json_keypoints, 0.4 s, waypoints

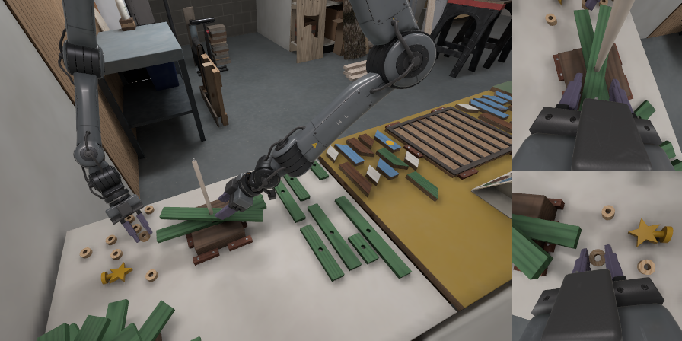R 373 -161 57, 36 59 -72, 86 -51 0, 30. L 247 72 122, 19 -66 -72, -96 -27 0, 52. Base. Camera 610 333 696, -66 -26 -70, -31 95 -6
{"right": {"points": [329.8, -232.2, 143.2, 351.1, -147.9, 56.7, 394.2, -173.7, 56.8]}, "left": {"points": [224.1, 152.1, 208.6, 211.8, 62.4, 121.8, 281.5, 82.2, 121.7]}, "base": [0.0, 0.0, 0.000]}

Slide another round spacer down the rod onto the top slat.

{"right": {"points": [320.0, -204.9, 284.7, 343.7, -124.4, 198.3, 362.4, -132.4, 198.4]}, "left": {"points": [157.3, 237.6, 222.2, 179.3, 153.7, 131.7, 235.4, 199.7, 131.7]}, "base": [-0.2, 0.1, 0.000]}
